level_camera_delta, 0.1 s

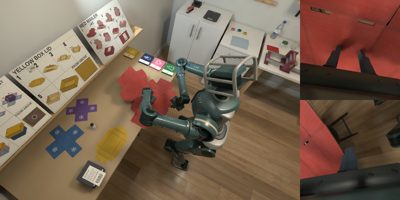R 251 1157 707, -25 93 27, 63 37 -68, 0. L 61 1141 735, 13 97 23, -87 0 49, 44. Base. Camera 1957, 5 83 55, 100 -6 0

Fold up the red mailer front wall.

R485468508501500505501 L500509499499500500501 B500500500
